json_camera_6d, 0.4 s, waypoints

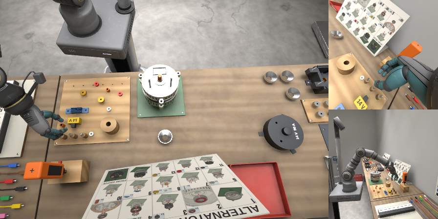R -327 50 547, 16 17 97, 31 93 -21, 20, tips 13 23 104, 20 55 106, 5 56 105. Base. Camera 674, 1 -35 -94
{"arm": {"position": [-0.327, 0.050, 0.547], "rotation": [0.935, -0.340, -0.098, 0.314, 0.925, -0.212], "gripper": 0.020, "thumb": [0.013, 0.023, 0.104], "index": [0.020, 0.055, 0.106], "middle": [0.005, 0.056, 0.105]}, "base": [0.000, 0.000, 0.000]}

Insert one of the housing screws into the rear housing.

{"arm": {"position": [-0.304, 0.079, 0.608], "rotation": [0.673, -0.694, 0.255, 0.739, 0.635, -0.223], "gripper": 0.020, "thumb": [0.013, 0.023, 0.104], "index": [0.020, 0.056, 0.106], "middle": [0.005, 0.056, 0.105]}, "base": [0.000, 0.000, 0.000]}
